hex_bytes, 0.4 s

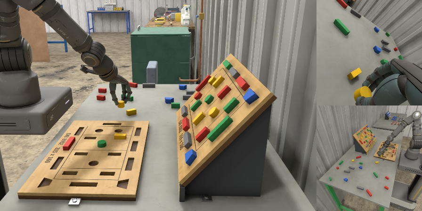R -141 353 1019, 0 100 1, 68 -1 73, 18, tips 12 24 104, 17 53 105, 3 55 105. Base. Camera 433, 0 34 94, 100 1 0

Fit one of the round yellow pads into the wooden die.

4CF4E38B27F77F08B0F678087E680E7FA7FF8027FD80F806800800800
